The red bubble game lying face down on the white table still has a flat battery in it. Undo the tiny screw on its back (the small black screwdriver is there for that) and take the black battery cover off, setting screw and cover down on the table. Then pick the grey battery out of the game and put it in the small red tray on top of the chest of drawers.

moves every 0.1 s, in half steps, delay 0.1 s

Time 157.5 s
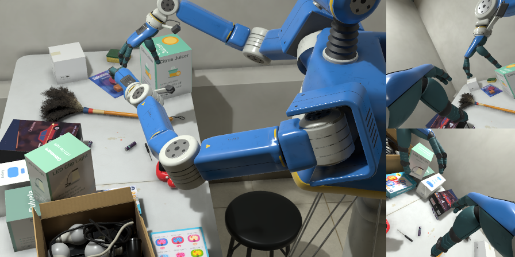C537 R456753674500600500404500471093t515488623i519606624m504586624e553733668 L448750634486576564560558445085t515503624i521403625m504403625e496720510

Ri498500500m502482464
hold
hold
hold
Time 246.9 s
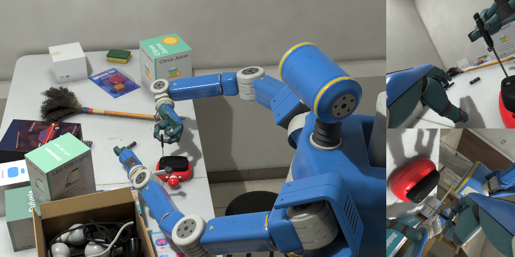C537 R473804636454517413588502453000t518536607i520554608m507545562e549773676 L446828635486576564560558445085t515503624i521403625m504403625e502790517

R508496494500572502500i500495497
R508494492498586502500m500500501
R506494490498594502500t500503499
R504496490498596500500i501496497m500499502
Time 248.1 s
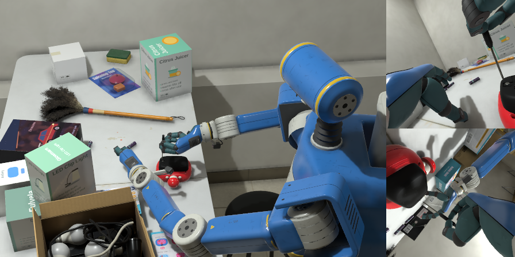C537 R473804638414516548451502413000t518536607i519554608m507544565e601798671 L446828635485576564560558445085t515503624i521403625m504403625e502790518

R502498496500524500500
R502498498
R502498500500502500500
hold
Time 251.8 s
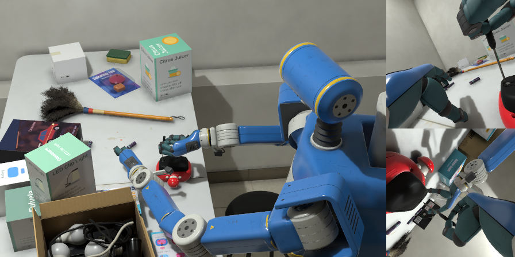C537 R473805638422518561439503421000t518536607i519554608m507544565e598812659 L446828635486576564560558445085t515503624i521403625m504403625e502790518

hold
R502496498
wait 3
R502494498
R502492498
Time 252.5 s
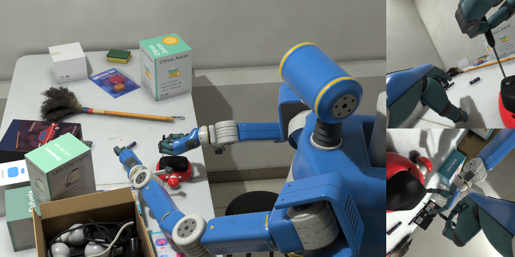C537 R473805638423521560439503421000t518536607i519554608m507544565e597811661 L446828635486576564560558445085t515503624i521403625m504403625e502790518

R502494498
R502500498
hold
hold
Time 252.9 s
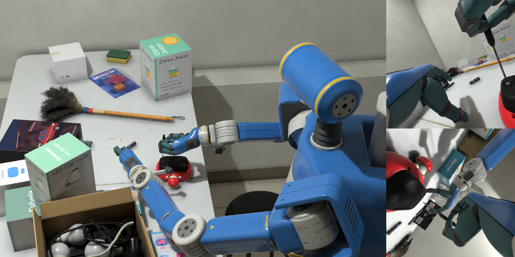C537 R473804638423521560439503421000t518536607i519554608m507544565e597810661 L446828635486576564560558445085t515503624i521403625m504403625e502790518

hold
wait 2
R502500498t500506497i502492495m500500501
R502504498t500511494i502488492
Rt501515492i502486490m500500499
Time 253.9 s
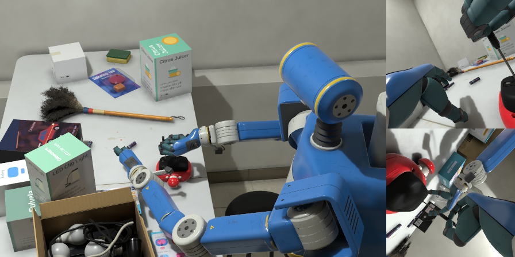C537 R473806638419521555444503417000t517537607i520554608m507545564e598809663 L446828635486576564560558445085t515503624i521403625m504403625e502790518

R504496502500460500500
R504496502500460500500
R502496502500460500500
R502496500500460500500
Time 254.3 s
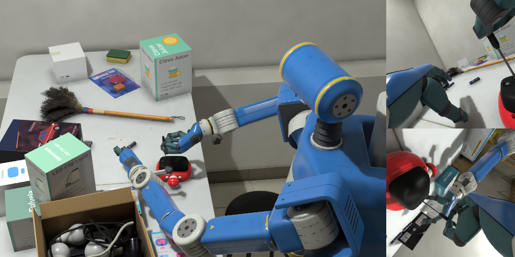C537 R473806638407521531469503405000t517537607i520554609m507545563e600787677 L446828635486576564560558445085t515503624i521403625m504403625e502790518

R502496500500460500500
R502496502500460500500
R502496502500460500500
R502496502500462502500
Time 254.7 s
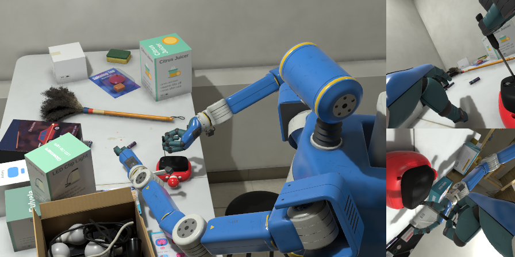C537 R473806637402521504497503400000t517537607i520554609m507545563e593764684 L446828635485576564560558445085t515503624i521403625m504403625e502790518

R502496502500462502500
R502496502500460500500
R500496502500460500500
R500496502500460500500
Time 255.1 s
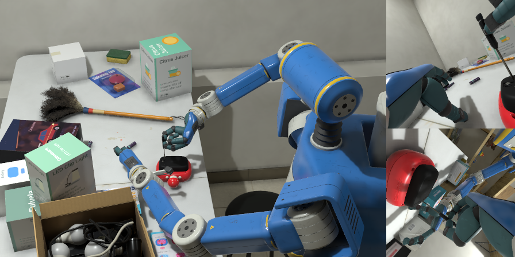C537 R473806637405520477524503403000t517537607i520554609m507545563e585755685 L446828635485576564560558445085t515503624i521403625m504403625e502790517

R500498500500460500500
R500496500502460500500
R500496500502460500500
R500496500500460500500
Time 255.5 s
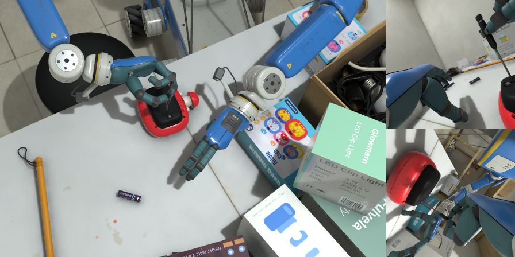C563 R508788412577520439562504579000t517537607i520554609m507545563e425741490 L520810387446576463529558576085t515503624i521403625m504403625e608772483

R500498500502460501500
R500498500502462501500t503513493i503485488
R501496498500462500500
R501496498498460499500
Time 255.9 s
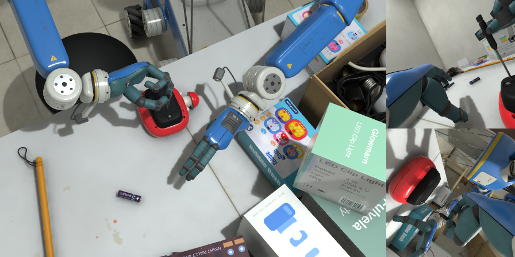C563 R508788412590521463538503593000t517537607i519554608m507545563e431747481 L520810387446576463529558576085t515503624i521403625m504403625e608772483

R501496498499460502500
R501496498499460502500
R503496499500464500500
R504496502500476500500
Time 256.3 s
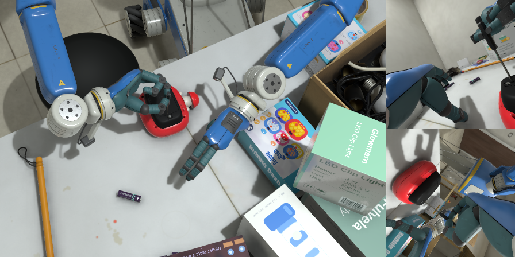C563 R508788412597521489511503599000t518537607i519554608m507545563e441752470 L520810387446576463529558576085t515503624i521403625m504403625e609772483

hold
hold
hold
hold
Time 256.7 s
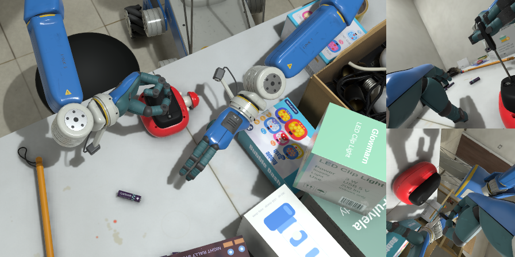C563 R509788412598521496503503600000t518537607i519554608m507545563e445754466 L520810387446576463529558576085t515503624i521403625m504403625e609772483

R501494503
R501490503
R501490503
R501492503
R501494503
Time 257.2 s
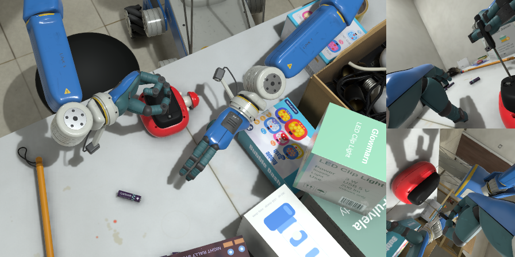C563 R509787412598521496503503600000t518537607i519554608m507545563e445753466 L520810387446576463529558576085t515503624i521403625m504403625e609772483

hold
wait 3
R501492503t500511495i503486489
R501486503t500508496i503489491
R503484503500506500500t500506498i502490493
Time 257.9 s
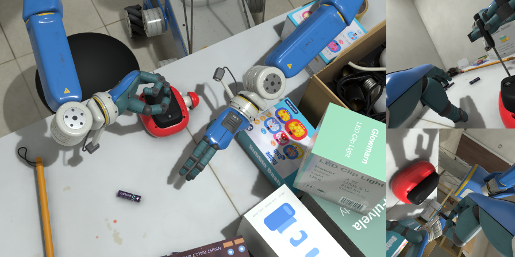C563 R508787412598521496503503600000t518537607i519554608m507545563e445753466 L520810387446576463529558576085t515503624i521403625m504403625e609772483

R503488503500514500500t500505498i502492493
R501494507500534500500t500504499i502493495
R500496509498552499500
R501494512498572499500i500495496e418452595
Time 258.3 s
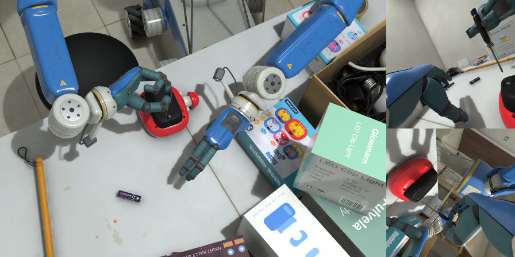C563 R509785412597521485515503599000t518536607i520553608m507545563e440751470 L520810387446576463529558576085t515503624i521403625m504403625e608772483

R504494511499586497500t500504498e421428603
R507494510499592497500i499496497e438424599 Le496500498
R507496508498594499500m500499501
R507494508500586500500
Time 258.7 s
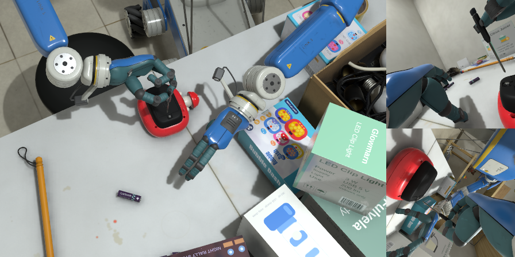C563 R509785412575519436565503576000t518536607i519553608m507545563e425739490 L520810387446576463529558576085t515503624i521403625m504403625e609773483

R507504510500574500500m500499502
R507502508500562500500
R506502507499558502500t500503499i501496498
R504500506499558502500e525692577
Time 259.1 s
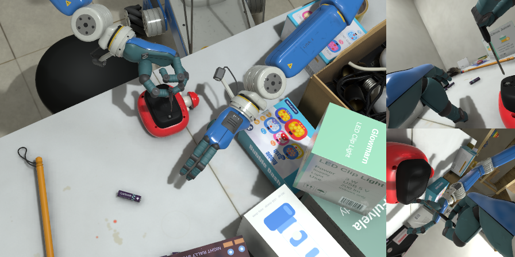C563 R509785411532519407594504533000t518536607i519554608m507544565e420742504 L520810387446576463529558576085t515503624i521403625m504403625e609772483

R503498503500560500500e557700563
R504494502500560500500m500500501e578672535
R504496500500552500500
R504496500500542500500
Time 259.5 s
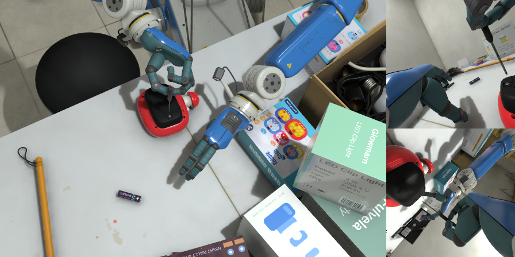C563 R508785411492519402600504493000t518536607i519554608m507544565e429779516 L520810387446576463529558576085t515503624i521403625m504403625e608772483

R504498502500526500500
R503498503500512500500
hold
hold
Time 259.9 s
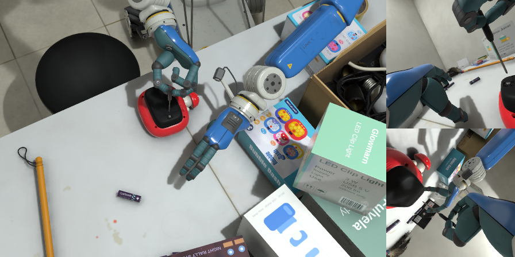C563 R507785411473519406596504473000t518536607i519554608m507544566e440793517 L520810387446576463529558576085t515503624i521403625m504403625e608772483

hold
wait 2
R502502501
R503508497
R503510497
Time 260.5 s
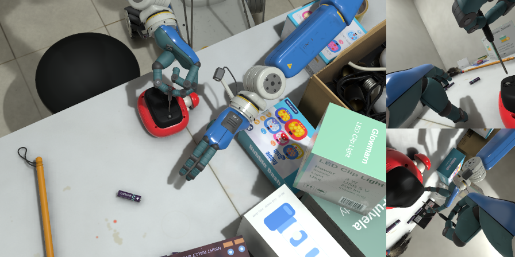C563 R507785411472519406596504473000t518536607i519554608m507544566e440793517 L520810387446576463529558576085t515503624i521403625m504403625e608772483

R503508497
R502508501
R502506501
R501502503
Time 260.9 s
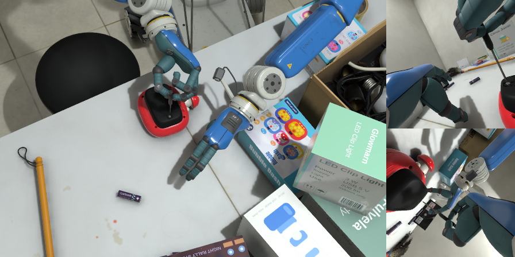C563 R508788410472519406596504473000t518536607i519554608m507544566e441794517 L520810387446576463529558576085t515503624i521403625m504403625e608772483

hold
hold
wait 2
R501500503t500507496i501493495m500500501
R501504503t501512493i502489492
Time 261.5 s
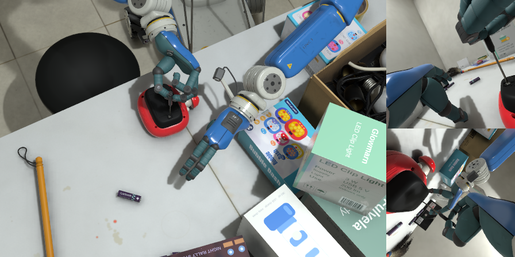C563 R508788410472519406596504473000t518536607i519554608m507544566e441795518 L520810387446576463529558576085t515503624i521403625m504403625e608772483

Rt502515491i503486490m500500499
R501502503500498500500m500501498
R499502502500484500500m500500497
R497502501500470500500t502514492m500501498
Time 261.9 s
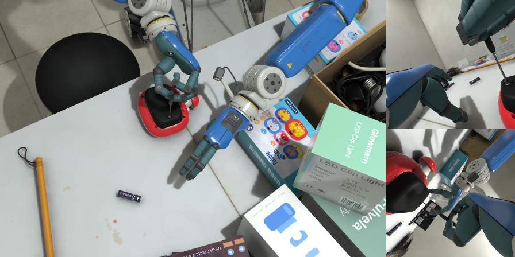C563 R508789411473519406596504473000t517536606i519554608m507544565e441795518 L520810387446576463529558576085t515503624i521403625m504403625e608772483

R497502501500462500500
R497502503500460500500
R497502503502460501500
R497502501502460501500
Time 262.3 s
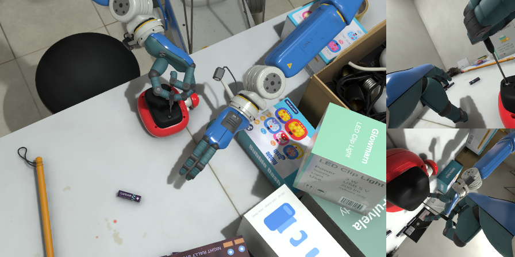C563 R509789411496518402600504496000t517537606i519554608m507545563e428778516 L520810387446576463529558576085t515503624i521403625m504403625e608772483

R497502501503460499500
R497502501501460498500
R496502500500460500500
R496502500500460500500
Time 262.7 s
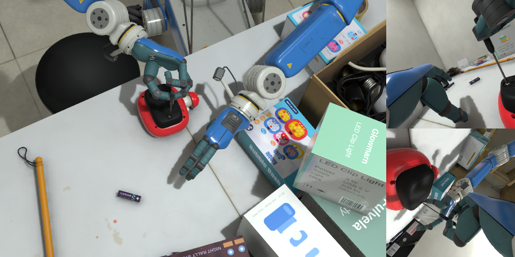C563 R509789411523519404597503524000t517537606i519554608m507545563e420755508 L520810387446576463529558576085t515503624i521403625m504403625e608772483

R496500500502460501500
R496500500502460501500
R494500499500460500500
R496500500500460500500
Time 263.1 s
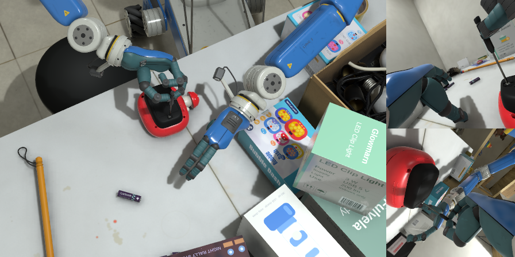C563 R510789411548519414587503550000t517537606i519554608m507545563e421740498 L520810387446576463529558576085t515503624i521403625m504403625e608772483

R496500500499460502500
R497502501499460502500
R497502501502460501500
R497502501502460501500t502513494i503485489m500500499
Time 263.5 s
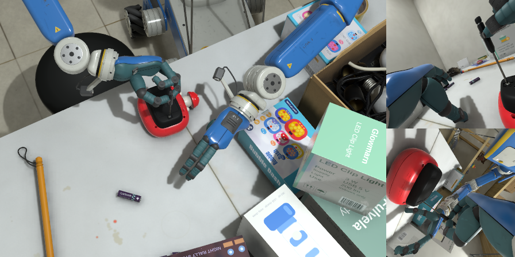C563 R509789411570518431570504571000t517537606i519554608m507545563e424741491 L520810387446576463529558576085t515503624i521403625m504403625e608772483

R498502499500460500500
R498502499499460502500
R500502500499460502500
R500502500502460501500
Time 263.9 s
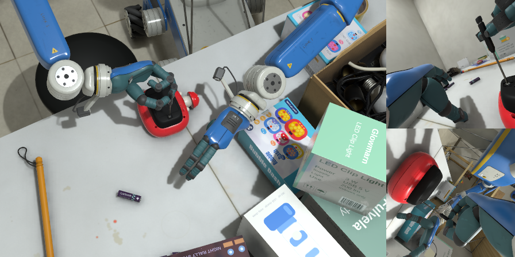C563 R509789412586519453547504588000t517537606i519554608m507545563e429747483 L520810387446576463529558576085t515503624i521403625m504403625e608772483

R501502498502460501500
R499502497500460500500
R501502498500460500500
R501502498500462500500
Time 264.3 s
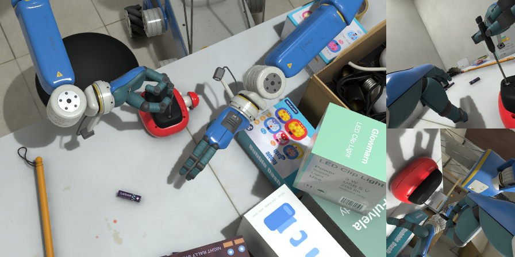C563 R509789412596519478522503598000t517537606i519554608m507545562e438752473 L520810387446576463529558576085t515503624i521403625m504403625e608772483

R502502501499474502500
hold
R501502503
hold
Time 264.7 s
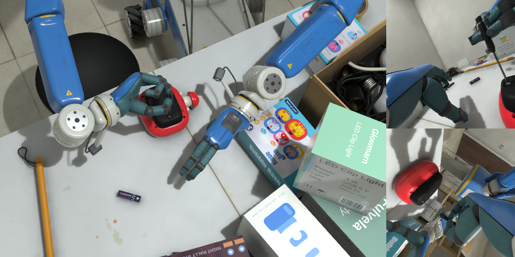C563 R509789413598519496503504600000t517537606i519554608m507545562e445754466 L520810387446576463529558576085t515503624i521403625m504403625e608772483

hold
R502498501
R502496501
R501494503
R501494503
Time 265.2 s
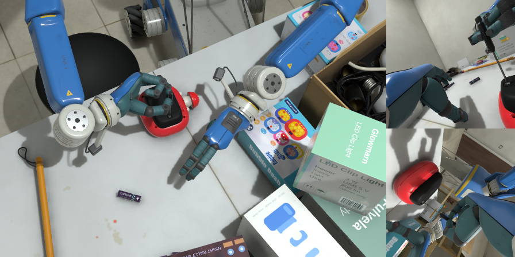C563 R509789413598520496503504600000t517537606i519554608m507545562e446754465 L520810387446576463529558576085t515503624i521403625m504403625e608772483

R501494503
hold
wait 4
Rt503513494i503485488
R502496505
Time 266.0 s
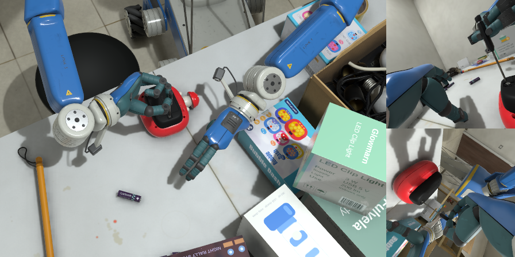C563 R509788413598519496503504600000t517537606i519554608m507545562e445754466 L520810387446576463529558576085t515503624i521403625m504403625e609772483

hold
R501496503
hold
hold
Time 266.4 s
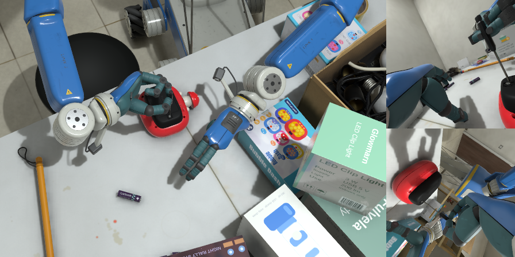C563 R509788413598519496503504600000t518537607i519554608m507545562e445754466 L520810387446576463529558576085t515503624i521403625m504403625e609772483

R503490503t502509496i503487490
R503486503t501507498i502489492
R501484503500506500500t501506498i502491493
R500488504500514500500t500505498i501492494
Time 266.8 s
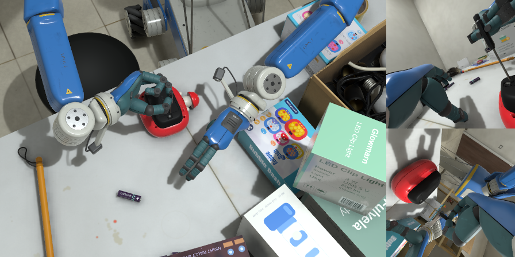C563 R510787413598519496503504600000t518536607i519554608m507545562e445753466 L520810387446576463529558576085t515503624i521403625m504403625e609772483

R501494507499534497500t500504498i501494495
R501496507499552497500i501494496
R500496509499572497500i501495496e420454591
R503494508499586497500t500504499m500500501e421434603
